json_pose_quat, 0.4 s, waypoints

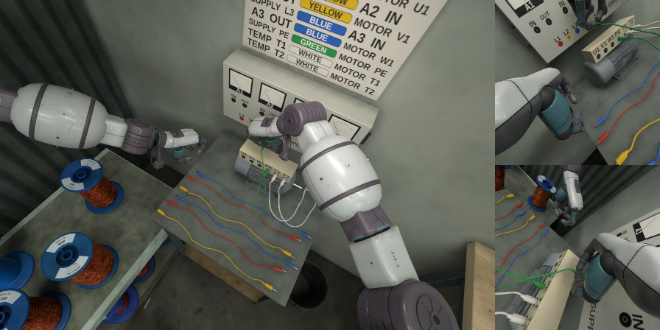R 822 34 218, 26 -8 -96, 4 100 -7, 0, tips 23 44 133, 27 70 136, 9 55 80. L 708 257 116, 14 -10 -98, -93 34 -17, 7, tips 24 -38 133, 26 -78 135, 9 -54 92. Base. Camera 336 -116 879, 49 20 -85, 49 -87 8
{"right": {"position": [0.822, 0.034, 0.218], "rotation": [0.130, 0.015, 0.991, -0.040], "gripper": 0.000, "thumb": [0.023, 0.044, 0.133], "index": [0.027, 0.070, 0.136], "middle": [0.009, 0.055, 0.080]}, "left": {"position": [0.708, 0.257, 0.116], "rotation": [0.030, -0.570, 0.817, -0.083], "gripper": 0.007, "thumb": [0.024, -0.038, 0.133], "index": [0.026, -0.078, 0.135], "middle": [0.009, -0.054, 0.092]}, "base": [0.000, 0.000, 0.000]}

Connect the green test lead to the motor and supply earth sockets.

{"right": {"position": [0.823, 0.034, 0.217], "rotation": [0.131, 0.016, 0.990, -0.039], "thumb": [0.024, 0.046, 0.132], "index": [0.027, 0.067, 0.134], "middle": [0.009, 0.055, 0.083]}, "left": {"position": [0.704, 0.255, 0.088], "rotation": [0.007, -0.675, 0.738, -0.019], "gripper": 0.008, "middle": [0.009, -0.054, 0.093]}}
